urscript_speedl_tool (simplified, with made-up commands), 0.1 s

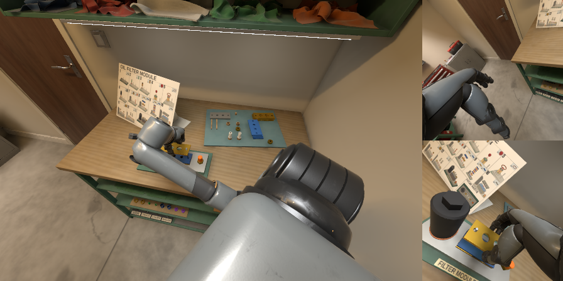R -151 508 421, -1 100 0, 19 0 98, 48, tips 16 14 123, 26 79 125, 6 79 124, -13 42 57. L -548 369 47, 0 100 0, 74 0 -67, 96, tips 17 13 122, 29 -106 123, 6 -107 125, -18 -107 121. Base. Head -48 48. Camera 623, 0 74 67, 100 0 0

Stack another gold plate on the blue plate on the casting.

right: speedl(in_tool([-0.005, 0.002, 0.101, 0.00, 0.00, 0.00]), a=5)
right: rq_move(167)
right: set_thumb([0.000, 0.000, 0.000])
right: set_index([0.000, 0.000, 0.000])
right: set_middle([0.000, 0.000, 0.000])
right: set_ring([0.000, 0.000, 0.000])
left: speedl(in_tool([0.000, 0.000, 0.000, 0.00, 0.00, 0.00]), a=5)
left: rq_move(0)
left: set_thumb([0.000, 0.000, 0.000])
left: set_index([0.000, 0.000, 0.000])
left: set_middle([0.000, 0.000, 0.000])
left: set_ring([0.000, 0.000, 0.000])
set_base([0.000, 0.000, 0.00])
set_head([0.00, 0.00])
